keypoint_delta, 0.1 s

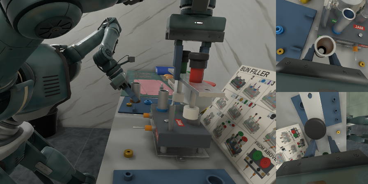R 115 62 400, -1 100 -1, -100 -1 -2, 40. L 1 218 729, 65 76 3, 2 3 -100, 42. Base. Camera 330, 1 26 97, 100 -5 0

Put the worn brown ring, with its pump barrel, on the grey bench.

R500499500489499499510499500 L497537518500501512500501491 B500500500
